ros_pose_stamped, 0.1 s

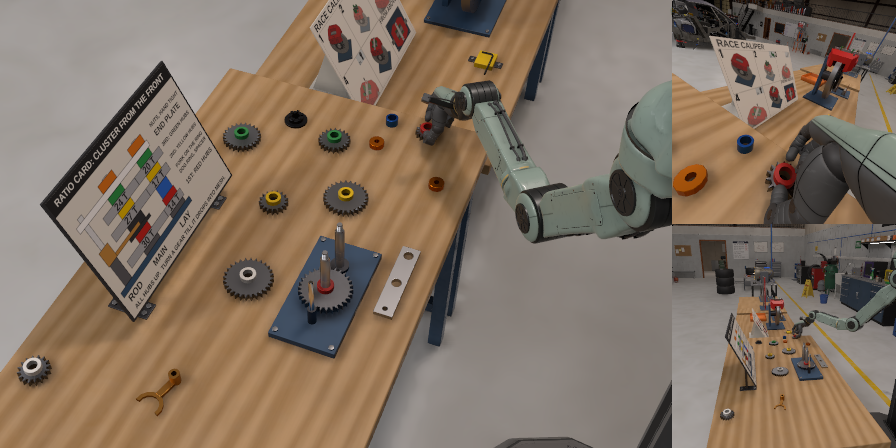R 629 -504 16, 33 14 -93, 37 -93 0, 25, tips 22 26 129, 22 87 130, 8 52 90, -13 49 80. Base. Camera 61 1002 1464, 32 -59 -75, -88 -47 0
pose: {position: {x: 0.6288, y: -0.5044, z: 0.0163}, orientation: {x: -0.966, y: -0.186, z: -0.178, w: 0.036}}
gripper: {position: 0.0245}
thumb: {thumb_x: 0.0224, thumb_y: 0.0261, thumb_z: 0.1290}
index: {index_x: 0.0225, index_y: 0.0870, index_z: 0.1301}
middle: {middle_x: 0.0079, middle_y: 0.0524, middle_z: 0.0900}
ring: {ring_x: -0.0133, ring_y: 0.0486, ring_z: 0.0798}
base: {forward: 0.0000, left: 0.0000, turn_left: 0.000}

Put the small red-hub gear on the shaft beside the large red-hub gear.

pose: {position: {x: 0.6291, y: -0.5044, z: 0.0151}, orientation: {x: -0.966, y: -0.186, z: -0.179, w: 0.035}}
thumb: {thumb_x: 0.0225, thumb_y: 0.0260, thumb_z: 0.1281}
index: {index_x: 0.0225, index_y: 0.0871, index_z: 0.1302}
middle: {middle_x: 0.0079, middle_y: 0.0516, middle_z: 0.0896}
ring: {ring_x: -0.0133, ring_y: 0.0487, ring_z: 0.0798}
base: {forward: -0.0001, left: 0.0000, turn_left: 0.000}
